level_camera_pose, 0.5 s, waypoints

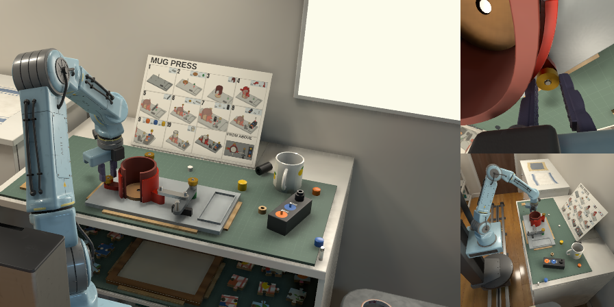R -286 840 1463, 0 100 1, -69 1 -72, 25. Base. Camera 1762, 2 46 89, 100 -5 0
R429710616500600501431501428025 B500500500

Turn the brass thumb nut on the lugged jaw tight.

R429710616500600501425500434040
